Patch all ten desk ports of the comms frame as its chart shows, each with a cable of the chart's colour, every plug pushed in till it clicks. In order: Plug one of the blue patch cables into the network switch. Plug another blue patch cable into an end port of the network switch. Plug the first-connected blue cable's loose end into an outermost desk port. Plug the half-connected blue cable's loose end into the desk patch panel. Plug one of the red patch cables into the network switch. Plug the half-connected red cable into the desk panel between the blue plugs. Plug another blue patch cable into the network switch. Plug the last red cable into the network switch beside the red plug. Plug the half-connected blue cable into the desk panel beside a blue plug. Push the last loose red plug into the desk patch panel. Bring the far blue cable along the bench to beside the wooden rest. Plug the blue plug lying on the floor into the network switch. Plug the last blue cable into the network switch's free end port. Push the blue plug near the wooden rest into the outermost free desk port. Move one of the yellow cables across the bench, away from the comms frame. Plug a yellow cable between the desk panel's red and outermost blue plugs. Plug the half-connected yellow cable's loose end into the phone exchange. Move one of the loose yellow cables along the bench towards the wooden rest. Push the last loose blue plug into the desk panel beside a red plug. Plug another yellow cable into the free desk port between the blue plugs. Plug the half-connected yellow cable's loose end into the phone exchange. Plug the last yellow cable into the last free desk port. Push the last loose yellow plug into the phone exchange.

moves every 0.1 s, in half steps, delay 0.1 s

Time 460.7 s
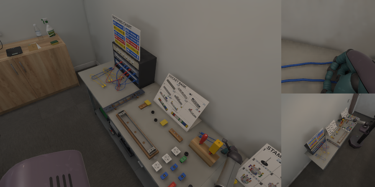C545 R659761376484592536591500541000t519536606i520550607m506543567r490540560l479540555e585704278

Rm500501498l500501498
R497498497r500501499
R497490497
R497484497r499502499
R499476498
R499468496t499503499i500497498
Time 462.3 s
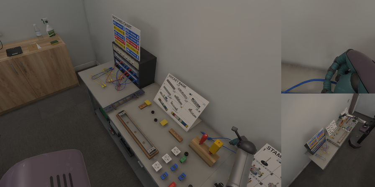C545 R658722375484592536591500541000t518536606i520550608m507544568r490541560l478541555e591687271

R491384490
R491398490
R491410492
R493426492
R494440493
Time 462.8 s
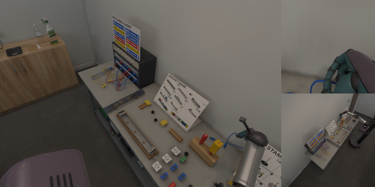C545 R656698374484592536591500541000t518536606i520550608m507544568r490541560l478541555e591674271

R494458495
R497474497
hold
hold
hold
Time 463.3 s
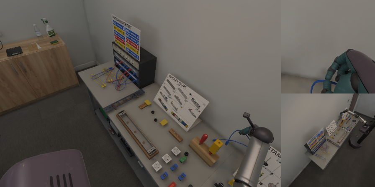C545 R656690373484592535591500541000t518536606i520550608m507544568r490541560l478541555e589669272

hold
hold
hold
R499492496e499500504
R499478496e499486504
R498462499e499468504
